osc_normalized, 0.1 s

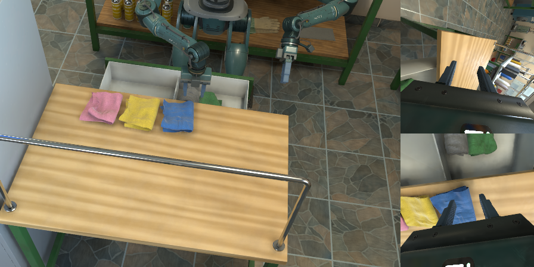R 565 -36 885, 1 -2 -100, -8 100 -2, 55. L 506 300 959, 76 -1 -65, 65 -1 76, 49. Base. Camera 1785 27 2210, -61 -1 -79, -11 99 7

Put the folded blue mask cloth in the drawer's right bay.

[0.000, 0.000, 0.000, 0.000, 0.000, 0.000, 0.01, 0.000, 0.000, 0.000, 0.000, 0.000, 0.000, 0.10, 0.116, 0.002, -0.004]
